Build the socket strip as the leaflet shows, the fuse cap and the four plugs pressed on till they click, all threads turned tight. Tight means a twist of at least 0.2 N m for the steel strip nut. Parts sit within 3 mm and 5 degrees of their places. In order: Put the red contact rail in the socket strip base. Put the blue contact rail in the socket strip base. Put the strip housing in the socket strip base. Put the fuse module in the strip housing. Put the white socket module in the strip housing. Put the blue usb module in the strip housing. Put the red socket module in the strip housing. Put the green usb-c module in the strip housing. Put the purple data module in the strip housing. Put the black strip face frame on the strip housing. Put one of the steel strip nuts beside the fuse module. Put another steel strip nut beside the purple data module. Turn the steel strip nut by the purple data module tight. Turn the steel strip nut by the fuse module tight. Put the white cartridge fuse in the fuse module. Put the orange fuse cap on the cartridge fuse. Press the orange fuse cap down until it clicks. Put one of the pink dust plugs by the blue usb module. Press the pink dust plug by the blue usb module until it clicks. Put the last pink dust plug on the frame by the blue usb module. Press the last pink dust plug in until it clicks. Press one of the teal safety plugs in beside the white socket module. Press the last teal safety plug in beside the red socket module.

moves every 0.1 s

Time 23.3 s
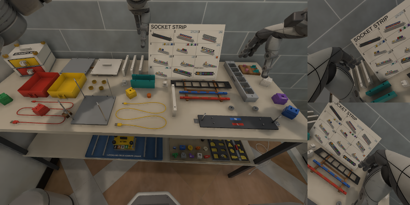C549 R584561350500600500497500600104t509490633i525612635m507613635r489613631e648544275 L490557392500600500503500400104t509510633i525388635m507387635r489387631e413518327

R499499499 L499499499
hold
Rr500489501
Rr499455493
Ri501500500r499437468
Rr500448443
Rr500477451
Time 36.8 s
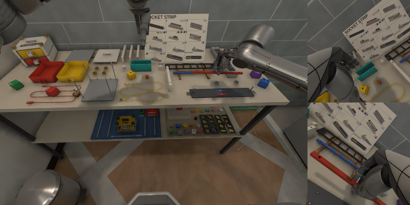C549 R584599390500600501497499600006t517540634i526563635m507562636r489546560e636564295 L490557391500600500503500400104t509510633i525388635m507387635r489387631e413517326

R530507462t502517494e525490461
R525513468t502517494e519491467
R516520481t502517494e510500480
R506526492t502517494
R501528497t502517494
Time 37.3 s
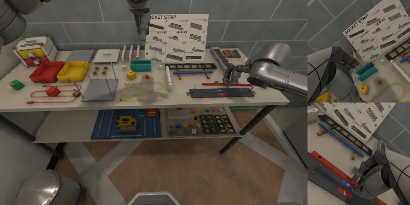C548 R593610379500600500497500600006t517540634i526563635m507562636r489546560e645562280 L490557392500600500503500400104t509510633i525388635m507387635r489387631e413518327

R499526499t502517494
R499522499t502517494
R499519498t502517494
R499510498t502517494
Rt502517494
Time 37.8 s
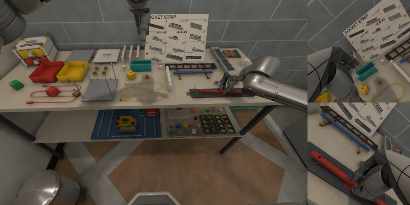C549 R593620379500600500497500600006t517540634i526563635m507562636r489546560e644569279 L490557392500600500503500400104t509510633i525388635m507387635r489387631e413518327

Rt502517494
R499498499t502517494m499490495
R499499499t502517494
R499502498502498498500t502517494
R499504497503496497500t502517494
R499505498t502517494
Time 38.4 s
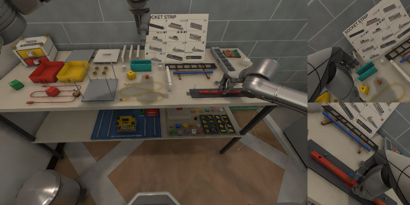C549 R593621379503600502494498600006t517540634i526563635m507562635r489546560e644569278 L490557392500600500503500400104t509510633i525388635m507387635r489387631e413518326

R500505499501499500500t502517494
R500503499t502517494
R499500499t502517494
Rt502517494
Rt502517494
Rt501513496i499494498m499492496
Rt500504499i500498500m500497499
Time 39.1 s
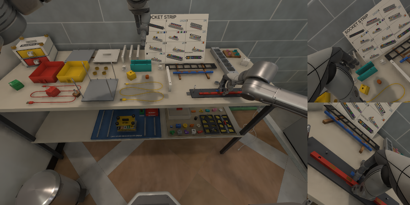C549 R594623379502600503493498600006t517540634i526563635m507562635r489546560e644570278 L490557392500600500503500400104t509510633i525388635m507387635r489387631e413518327

Rt500499500i500501500m500501500
hold
Ri500501500m500501500
Rt500499500i500501500
Rt500497500i500503500m500503500
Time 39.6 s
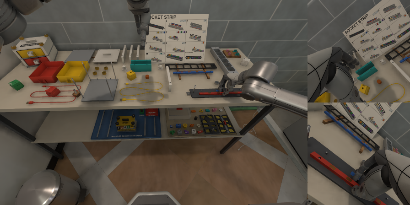C549 R594623379502600503493498600010t516538635i526565636m507564636r489546560e644570278 L490557392500600500503500400104t509510633i525388635m507387635r489387631e413518327

Rt499492499i500506499m500506499r500499503
Ri500506500m500506499r500498506
Rt499496500i500503500m500504500r500497507
Rr500499506
Rr500500505
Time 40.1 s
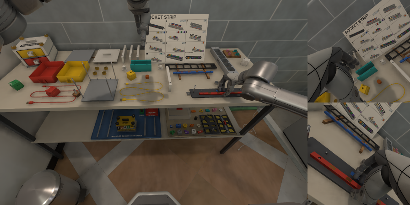C549 R594623379502600503493497600024t515531634i526570635m507570635r489543568e644570278 L490557392500600500503500400104t509510633i525388635m507387635r489387631e413518327

Rr500500503
hold
R499497499
R499488499
R499477499
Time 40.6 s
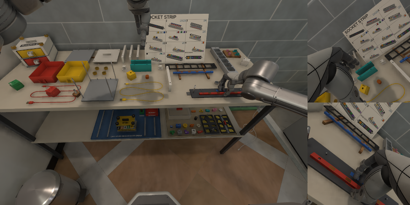C549 R593621379502600503493497600023t515531634i526570635m507570636r489543571e645569278 L490557392500600500503500400104t509510633i525388635m507387635r489387631e413518327

R499469498
R498465500
R494464507
R488468516
R479480528
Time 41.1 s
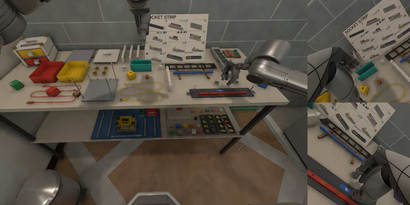C548 R591603382502600503493497600023t515531634i526570635m507570636r489543571e644562283 L490557392500600500503500400104t509510633i525388635m507387635r489387631e413518327

R473492538499501500500
R470498543
R469499543500501500500
R470499542500502500500e462506543
R470499542
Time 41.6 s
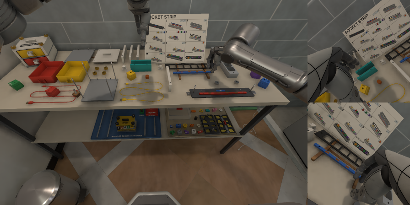C549 R576602405502600500495500600023t515531634i526570635m507570636r489543571e626567306 L490557391500600500503500400104t509510633i525388635m507387635r489387631e413517326

R470498542501501501500
R471501541501501501500
R477509533501501500500
R484517521
R492520510
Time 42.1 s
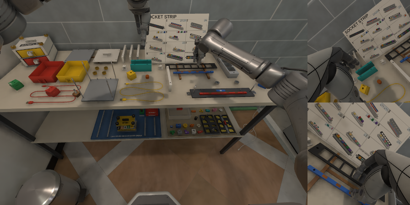C549 R563605424501600499496501600023t515531634i526570635m507570636r489543571e607569322 L490557391500600500503500400104t509510633i525388635m507387635r489387631e413517326

R498519502
R500512498
hold
hold
R500499499
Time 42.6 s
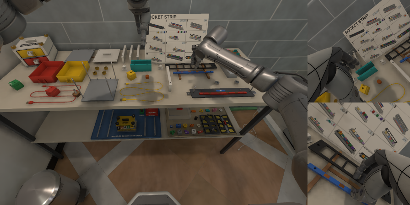C549 R562611425501600500496500600023t515531634i526570635m507570636r489543571e606572322 L490557391500600500503500400104t509510633i525388635m507387635r489387631e413517326

hold
hold
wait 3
R500506499500501500500
R500514499
R500518498
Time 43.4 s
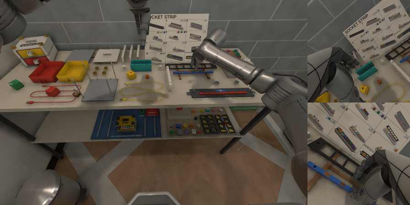C549 R562614425501600500497500600023t515531634i526570635m507570636r489543571e605574321 L490557391500600500503500400104t509510633i525388635m507387635r489387631e413517326

R499517498500500500500
R499516498
R499512499e496503501
R499506499
R499501499500500500500
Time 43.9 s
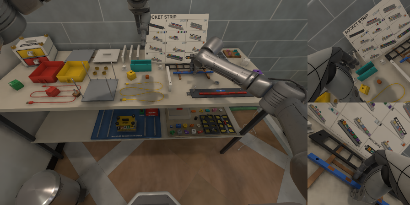C549 R562622425501600500497500600023t515531634i526570635m507570636r489543571e605577320 L490557391500600500503500400104t509510633i525388635m507387635r489387631e413517326

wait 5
R499498499
hold
hold
hold
Rt501504500i500497500m500496500
Rt501506500i500496500m500495500
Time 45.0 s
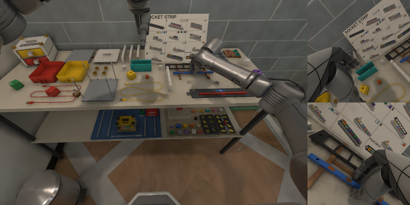C549 R562622425501600500497500600019t516533634i526569635m507568636r489543571e605577321 L490557391500600500503500400104t509510633i525388635m507387635r489387631e413517326

Ri500496500m500494500
Rt501505500i500496500m500494500
Rt501505500i500496500m500494500
Rt501505500i500496500m500494500
Rt500500499i500495500m500499499
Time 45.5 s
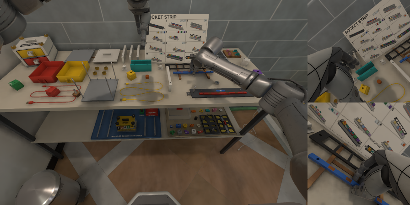C549 R562622425501600500497500600009t516538635i526563635m507562637r489543571e605577321 L490557391500600500503500400104t509510633i525388635m507387635r489387631e413517326

Ri499495500
Rt501507498i499499499m500496498
Rt502515496i499498498m500492497r500500498
Rt502521494i499495497m499490496r500500497
Rt502520494i498493498m499489496r500500497
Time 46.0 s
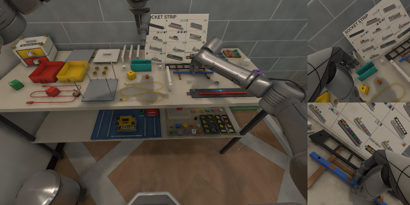C549 R562622425501600500497500600006t517540634i526562635m507561636r489543569e605577321 L490557391500600500503500400104t509510633i525388635m507387635r489387631e413517326

R499492498t502518494i498492497m499489495r500500497
R499481498t502518494r500500497
R499471499t502518494i499491497r500500497
R499464499t502518494r500501497
R502461496t501518494r500501497
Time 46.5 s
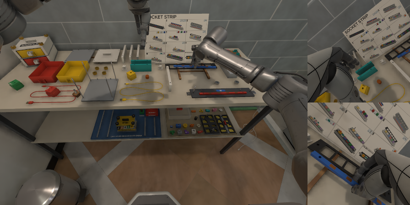C549 R562612425500600500497500600006t517539635i526562635m507561636r489544564e606572322 L490557391500600500503500400104t509510633i525388635m507387635r489387631e413517326

R506461490t501518493i498492497r500501497
R514469480t501518493
R525483467t501518493r500501498
R532494458t501518494m499489495e540497469
R535498455t501518494r500502499e541496464
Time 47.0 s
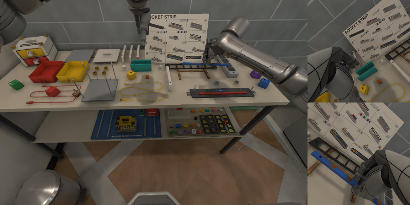C549 R574599410501600501497499600006t517539634i525562635m507560636r489546560e620567312 L490557391500600500503500400104t509510633i525388635m507387635r489387631e413517326

R534499455t501518494e538495462
R533500456t501518494
R532503458t501518494
R529508461t501518494
R521516471t501518494i499493498
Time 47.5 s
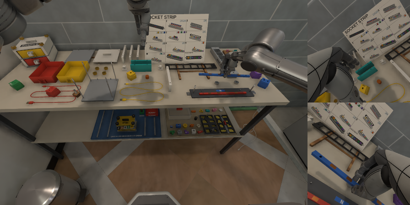C549 R591602388501600501497499600006t517539635i525562635m507560636r489547560e640563290 L490557391500600500503500400104t509510633i525388635m507387635r489387631e413518327

R511524484t501518494
R503528494t501518494
R500528498t501518494m499489494
R499525499t501518494
R499522499t500518494
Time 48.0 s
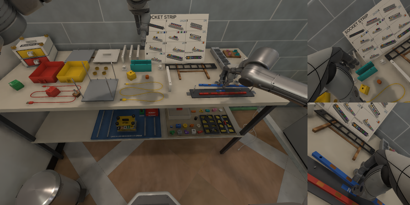C549 R593617386500600500497500600006t517539635i525562636m507560636r489547560e642569284 L490557391500600500503500400104t509510633i525388635m507387635r489387631e413518326

R499515498t500518494
R499506498t500518494
Rt500518494
Rt500518494
Rt500518494
R499500499500499500500t500518494
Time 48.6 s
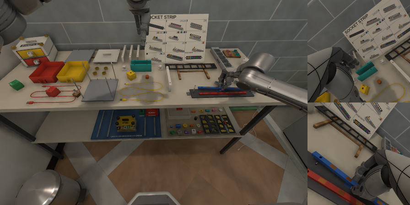C549 R593620386500600500497500600006t517539635i525562636m507560636r489547560e641572284 L490557391500600500503500400104t509510633i525388635m507387635r489387631e413518326

R500503500t500518494
R500506500500499500500t500518494
R499506500501499500500t500518494
R499503499t500518494
Rt500518494
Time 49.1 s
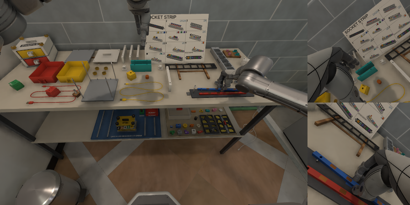C549 R593623386500600500495500600006t517539635i525562636m507560636r489547560e641573284 L490557391500600500503500400104t509510633i525388635m507387635r489387631e413518326

R499499499t500518494
Rt500518494
Rt499518494
R499495499t499518494
R499489499t499518494
R499488499t499518494
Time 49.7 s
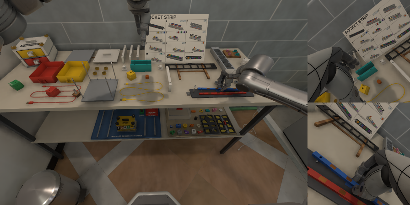C549 R593621386500600500495500600006t517539635i525562635m507560635r489547560e641572284 L490557392500600500503500400104t509510633i525388635m507387635r489387631e413518326

Rt499518494
Rt499518494
Rt499518494
Rt499518494
R499498498500498501500t499518494
R500499498500494502500t499518494i500493497
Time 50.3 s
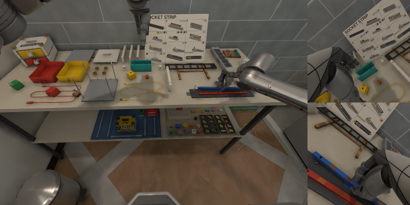C549 R593620386500600500494500600006t517539635i525562635m507560635r489547560e641571283 L490557391500600500503500400104t509510633i525388635m507387635r489387631e413518326

R500499498501493502500t499518494
R500499498t499518494
R499499498500499500500t499518494i499495498
Rt499518494
R499498499t499518494
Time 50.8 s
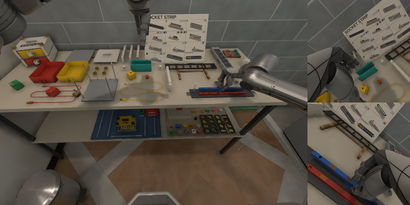C549 R593620386498600501488499599006t517539635i526562635m507560636r489547560e642571282 L490557392500600500503500400104t509510633i525388635m507387635r489387631e413518327

R499498500500501499500t499518494
R498499500499503497500t499518494m499489494
R498499499498503497500t499518494
Rt499518494
R499498499t498518494
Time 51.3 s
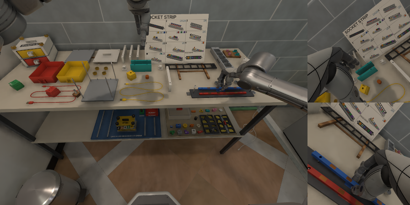C549 R593620386501600499491501600006t517539635i526562635m507560635r489547560e641571284 L490557391500600500503500400104t509510633i525388635m507387635r489387631e413518326

Rt498518494
Rt498518494
R499500499t498518494
R499502499t498518494
R500504499t498518494
R500504499t498518494
R499504499t498518494
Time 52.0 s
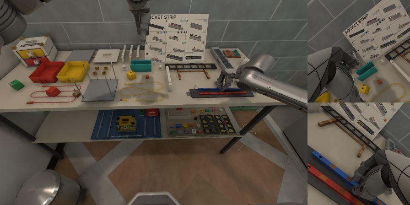C549 R593622386501600499491501600006t517539635i526562635m507560635r489547560e641572284 L490557392500600500503500400104t509510633i525388635m507387635r489387631e413518327

R499502499t498518494
Rt498518494
Rt498518494
Rt498518494
Rt499509497i499497499m500494497
Rt500499500i500499500m500499500
Ri500501500m500501500
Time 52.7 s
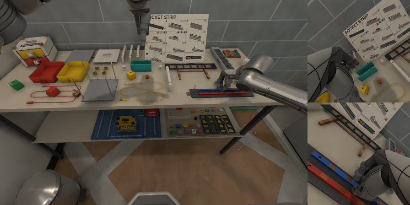C549 R593623386501600499491501600008t516537635i526562635m507560635r489547560e641572284 L490557391500600500503500400104t509510633i525388635m507387635r489387631e413518326

hold
Rt500500499i500502500m500501500
Rt500499500m500501500
Rt499496500i500504500m500504500
Ri500503500
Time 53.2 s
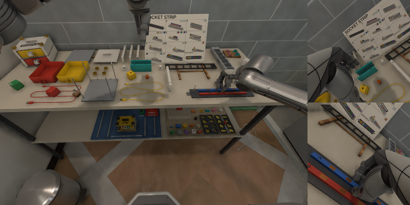C549 R593623386501600499491501600012t516535635i526565635m507563636r489547560e641572284 L490557391500600500503500400104t509510633i525388635m507387635r489387631e413518327

Ri500501500
Ri500499500
hold
Rt499497500
Rt499496500
hold
R499495499
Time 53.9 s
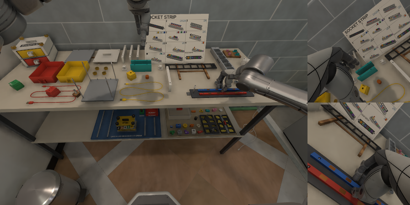C549 R593623386501600499491501600015t516535634i526565635m507566636r489547560e641572284 L490557391500600500503500400104t509510633i525388635m507387635r489387631e413518326

R499490498t499495501e500494503
R499487498t499497501e501491503
R499486499t500501500m500501499r500499503
R499490499t501503499i500501500r500497506
Rt501503500m500501500r500497507
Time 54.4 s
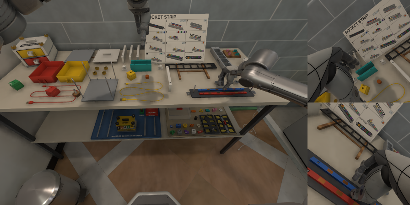C549 R593617386501600499491501600018t515532634i526565635m507566635r489545563e642568284 L490557392500600500503500400104t509510633i525388635m507387635r489387631e413517327

Rr500498507
Rt500501500
R499498499i499500500r500500503
R499492499t500497500i499504501m500503500
R499482499t499493500i500507500m500507500r500500501
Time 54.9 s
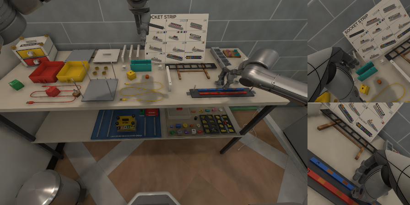C549 R593616386501600499491501600018t516533634i525567635m507568635r489543571e642568284 L490557391500600500503500400104t509510633i525388635m507387635r489387631e413517326

R501473498500498499500t499491500i500510500m500510500
R504466497500496499500t498490500i500511500m500511500
R510469494500492500500t498489500i500511500m500511500
R518480490500486501500t498489500i500511500m500510500
R523490489500483501500t498489500i500511500m500510500
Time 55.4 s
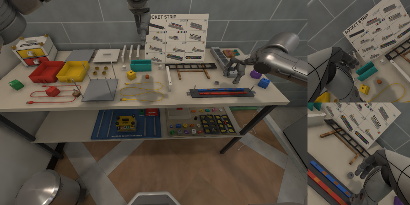C549 R598602384501600499478501597050t513518634i526584635m507584636r489543571e645557281 L490557391500600500503500400104t509510633i525388635m507387635r489387631e413517326

R524496488500482500500t498489499i500511500m500510500
R523498489500482500500t499491499i500508500m500509500
R523499489500482500500i500505500
R523498488500482500500
R523498488500482500500
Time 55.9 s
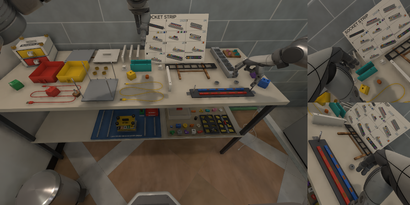C549 R611602378501600500446501584074t511506634i526596636m507596636r489543571e649550272 L490557392500600500503500400104t509510633i525388635m507387635r489387631e413518327

R523499488500482500500
R523499488499482500500
R523499489499482500500
R523499489500482500500
R523499488500482499500
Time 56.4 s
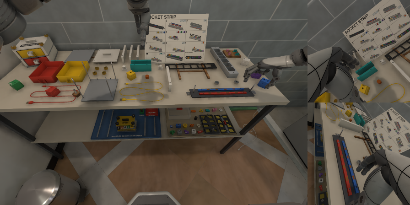C549 R625601372500600501421500561074t511506634i526596636m507596635r489543571e649550271 L490557392500600500503500400104t509510633i525388635m507387635r489387631e413518327

R523499488499482499500
R523499488499482500500
R523499488499482500500
R521499489500484499500
R518499490500485499500e494503516
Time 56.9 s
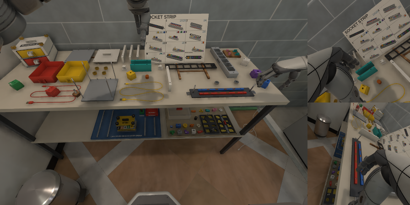C549 R638601366500600501405499531074t511506634i526596636m507596635r489543571e647553276 L490557392500600500503500400104t509510633i525388635m507387635r489387631e412518326

R512499492499489499500e494502514
R505498496e496502511
Re498501505
hold
hold
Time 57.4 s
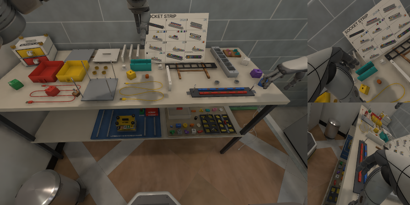C549 R641600365500600501402500522074t511506634i526596636m507596635r489543571e646552278 L490556392500600500503500400104t509510633i525388635m507387635r489387631e413517326

hold
B502499501
B508496505
B517491511
B525486516
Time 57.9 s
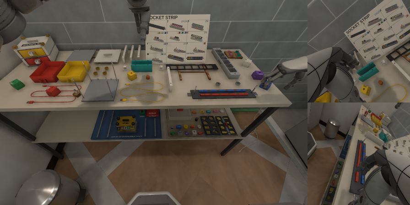C548 R641600365501600501402500522074t511506634i526596636m507596635r489543571e647552280 L490556392500600500503500400104t509510633i525388635m507387635r489387631e413517328

B533481521
B539478525
B544476528
B548475530
B550474532
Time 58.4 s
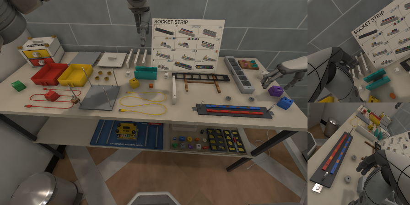C548 R641601365500600501402500522074t511506634i526596636m507596635r489543571e646552279 L490556392500600500503500400104t509510633i525388635m507387635r489387631e413517327

B549474532
B548475530
B545476528
B540479525
B533482522
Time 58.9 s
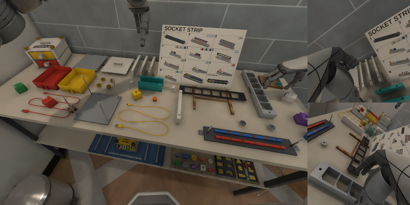C549 R641601364500600500402500522074t511506634i526596636m507596635r489543571e646552277 L490556391500600500503500400104t509510633i525388635m507387635r489387631e412517326

B526486517
B517490512
B509495506
hold
hold
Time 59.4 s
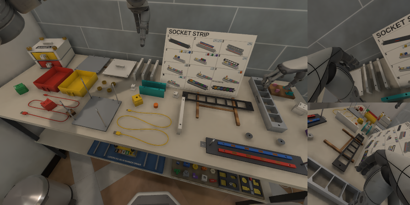C549 R641601364501600500402500522074t511506634i526596636m507596635r489543571e646551277 L490556391500600500503500400104t509510633i525388635m507387635r489387631e412517326

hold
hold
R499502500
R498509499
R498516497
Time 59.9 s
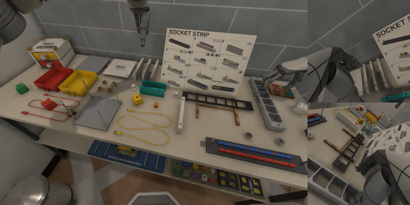C549 R641602364500600500402500522074t511506634i526596636m507596635r489543571e646553278 L490556392500600500503500400104t509510633i525388635m507387635r489387631e413517326

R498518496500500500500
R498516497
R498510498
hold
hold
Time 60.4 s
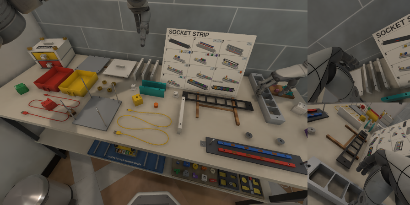C549 R640610364500600500402500522074t511506634i526596636m507596635r489543571e647556277 L490556392500600500503500400104t509510633i525388635m507387635r489387631e413517326

hold
R504498508
R509497518500501500500
R509497520
R507498517500500500500
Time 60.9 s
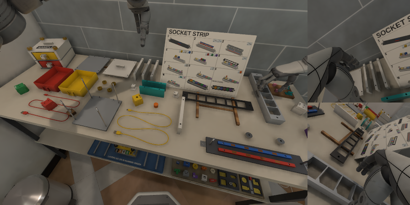C549 R644609370500600500403500523074t511506634i526596636m507596635r489543571e643558285 L490556392500600500503500400104t509510633i525388635m507387635r489387631e413517326

R503498509
hold
R500498498
L499498498
hold
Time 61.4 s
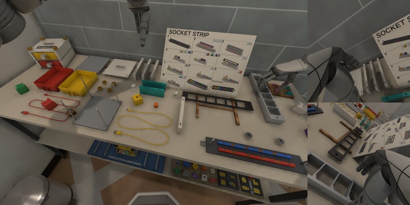C549 R645609373500600500403500523074t511506634i526596636m507596635r489543571e640558290 L490556391500600500503500400104t509510633i525388635m507387635r489387631e413517326

hold
hold
R498498498
R498498498
hold
hold
